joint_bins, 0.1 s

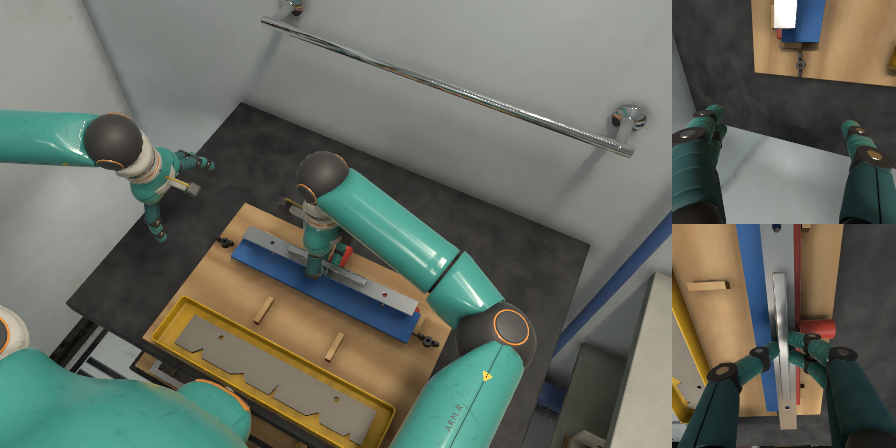R joints 99 32 -62 93 84 -100 79, 469 10 88, 0 0 -100, 100 2 0, 6, tips 0 -12 145, 12 11 147, -12 11 146. L joints 86 90 -55 132 -96 84 -113, 436 276 137, 31 4 -95, -95 -2 -31, 126, tips 0 74 145, 12 -74 147, -12 -73 147. Torso joints 432. Base. Camera 81 -226 916, 47 26 -84, 48 -87 0

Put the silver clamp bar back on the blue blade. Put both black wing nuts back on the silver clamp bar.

127 128 129 127 129 129 127 0 128 128 128 128 128 128 128 128 128 128 128 128 128 128 128 128 229 128 121 128 128 134 128 128 133 128 128 128 128 128
